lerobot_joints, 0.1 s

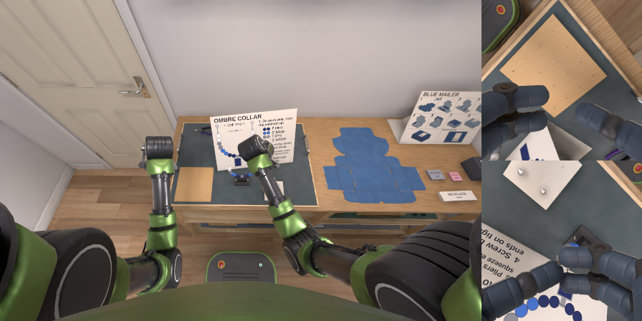R joints -26 7 101 -38 -92 -116, 512 -84 1001, 0 -1 -100, -72 70 -1, 0, tips 0 -7 129, 12 6 131, -12 5 130. L joints 5 -2 120 -23 -84 -148, 479 299 1049, 0 0 -100, 75 66 0, 20, tips 0 19 130, 12 -18 130, -12 -18 131. Torso joints 780. Base. Camera 100 2 1769, 50 1 -87, 1 -100 0
{"right_j1.pos": -26.4, "right_j2.pos": 7.3, "right_j3.pos": 100.7, "right_j4.pos": -37.7, "right_j5.pos": -91.8, "right_j6.pos": -116.3, "right_grip.pos": 0, "right_thumb_x.pos": 0.0, "right_thumb_y.pos": -7.4, "right_thumb_z.pos": 129.1, "right_index_x.pos": 11.5, "right_index_y.pos": 6.4, "right_index_z.pos": 130.8, "right_middle_x.pos": -11.5, "right_middle_y.pos": 4.9, "right_middle_z.pos": 130.1, "left_j1.pos": 5.0, "left_j2.pos": -1.8, "left_j3.pos": 119.8, "left_j4.pos": -22.7, "left_j5.pos": -84.5, "left_j6.pos": -148.1, "left_grip.pos": 16, "left_thumb_x.pos": 0.0, "left_thumb_y.pos": 19.4, "left_thumb_z.pos": 129.5, "left_index_x.pos": 11.5, "left_index_y.pos": -18.1, "left_index_z.pos": 130.3, "left_middle_x.pos": -11.5, "left_middle_y.pos": -18.0, "left_middle_z.pos": 130.8, "t1.pos": 780.1, "forward.pos": 0.0, "left.pos": 0.0, "turn_left.pos": 0.0}

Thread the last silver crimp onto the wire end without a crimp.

{"right_j1.pos": -28.3, "right_j2.pos": 11.7, "right_j3.pos": 96.3, "right_j4.pos": -37.9, "right_j5.pos": -93.1, "right_j6.pos": -114.2, "right_grip.pos": 0, "right_thumb_x.pos": 0.0, "right_thumb_y.pos": -6.6, "right_thumb_z.pos": 128.1, "right_index_x.pos": 11.5, "right_index_y.pos": 3.6, "right_index_z.pos": 129.3, "right_middle_x.pos": -11.5, "right_middle_y.pos": 4.4, "right_middle_z.pos": 129.6, "left_j1.pos": 5.0, "left_j2.pos": -1.9, "left_j3.pos": 119.9, "left_j4.pos": -22.7, "left_j5.pos": -84.5, "left_j6.pos": -148.1, "left_grip.pos": 16, "left_thumb_x.pos": 0.0, "left_thumb_y.pos": 18.7, "left_thumb_z.pos": 129.7, "left_index_x.pos": 11.5, "left_index_y.pos": -17.4, "left_index_z.pos": 130.1, "left_middle_x.pos": -11.5, "left_middle_y.pos": -17.7, "left_middle_z.pos": 130.7, "t1.pos": 780.0, "forward.pos": -0.1, "left.pos": 0.0, "turn_left.pos": 0.0}
